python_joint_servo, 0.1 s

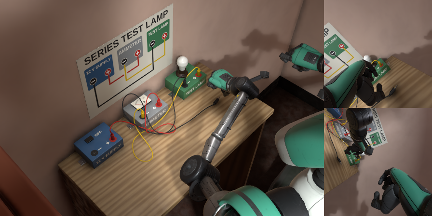R joints 51 96 -37 129 56 -29 11, 535 -298 219, 64 -15 -75, 64 64 42, 11, tips 17 28 106, 18 66 107, 6 44 74, -10 40 66, -22 39 60. L joints 66 -1 -56 79 -1 -84 63, 638 -82 97, 32 -2 -95, -94 -13 -31, 12, tips 17 -28 106, 17 -66 108, 7 -44 74, -10 -41 66, -21 -39 60. Torso joints 219. Base. Camera -191 542 1153, 59 -28 -76, -43 -90 -1
right.servo_j([0.883, 1.668, -0.641, 2.254, 0.976, -0.501, 0.192])
right.gripper.move(0.011)
right.move_thumb(0.017, 0.028, 0.106)
right.move_index(0.018, 0.066, 0.107)
right.move_middle(0.006, 0.044, 0.074)
right.move_ring(-0.010, 0.040, 0.066)
right.move_little(-0.022, 0.039, 0.060)
left.servo_j([1.146, -0.025, -0.982, 1.373, -0.026, -1.458, 1.098])
left.gripper.move(0.012)
left.move_thumb(0.017, -0.028, 0.106)
left.move_index(0.017, -0.066, 0.108)
left.move_middle(0.007, -0.044, 0.074)
left.move_ring(-0.010, -0.041, 0.066)
left.move_little(-0.021, -0.039, 0.060)
torso.move(0.219)
base.move(0.000, 0.000, 0.000)

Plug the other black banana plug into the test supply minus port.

right.servo_j([0.882, 1.669, -0.644, 2.255, 0.971, -0.498, 0.196])
right.move_thumb(0.017, 0.029, 0.106)
right.move_index(0.017, 0.066, 0.107)
right.move_little(-0.021, 0.039, 0.059)
left.servo_j([1.147, -0.028, -1.004, 1.331, 0.061, -1.468, 1.369])
left.move_ring(-0.010, -0.041, 0.065)
